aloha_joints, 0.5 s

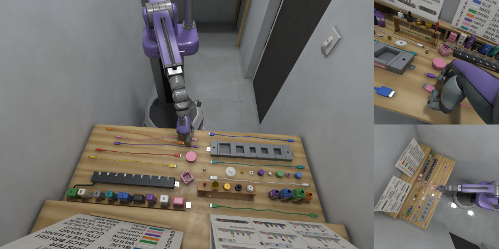R joints -9 69 20 -3 -28 35, 644 118 31, 11 32 -94, 95 -30 1, 11, tips 17 27 104, 17 68 105, 7 37 86, -9 31 78, -18 32 70. Torso joints 692. Base. Camera 1130 63 891, -55 4 -83, 9 100 -2
[-0.156, 1.208, 0.020, -0.056, -0.482, 0.616, 0.12, 0.017, 0.027, 0.104, 0.017, 0.068, 0.105, 0.007, 0.037, 0.086, -0.009, 0.031, 0.078, -0.018, 0.032, 0.070, 0.692, 0.000, 0.000, 0.000]

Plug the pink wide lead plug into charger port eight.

[-0.164, 1.186, 0.024, -0.062, -0.461, 0.629, 0.12, 0.018, 0.027, 0.104, 0.018, 0.069, 0.105, 0.007, 0.037, 0.086, -0.009, 0.031, 0.078, -0.018, 0.032, 0.071, 0.692, 0.000, 0.000, 0.000]
